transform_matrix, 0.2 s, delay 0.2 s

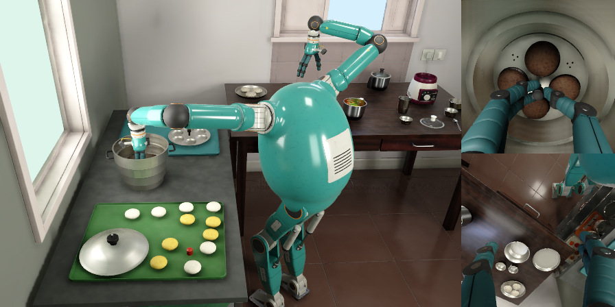R 245 -365 331, 0 0 -100, 0 100 0, 126, tips 0 -75 146, 12 74 147, -12 74 147. L 400 543 69, -6 2 -100, 81 -58 -5, 6, tips 0 15 144, 12 -5 146, -12 -11 146. Base. Camera -973 1333 1046, 62 -60 -51, -68 -73 2
right matrix: -1.000 0.000 0.000 0.245 0.000 1.000 0.001 -0.365 0.000 0.001 -1.000 0.331; gripper: 0.126; thumb: 0.000 -0.075 0.146; index: 0.012 0.074 0.147; middle: -0.012 0.074 0.147
left matrix: 0.581 0.812 -0.055 0.400 0.814 -0.581 0.016 0.543 -0.019 -0.054 -0.998 0.069; gripper: 0.006; thumb: 0.000 0.015 0.144; index: 0.012 -0.005 0.146; middle: -0.012 -0.011 0.146
base: 0.000 0.000 0.000

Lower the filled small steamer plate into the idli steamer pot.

right matrix: -1.000 0.000 0.000 0.245 0.000 1.000 0.000 -0.365 0.000 0.000 -1.000 0.331
left matrix: 0.582 0.811 -0.057 0.400 0.813 -0.582 0.014 0.542 -0.022 -0.055 -0.998 0.066; gripper: 0.011; thumb: 0.000 0.017 0.144; index: 0.012 -0.009 0.146; middle: -0.012 -0.014 0.146
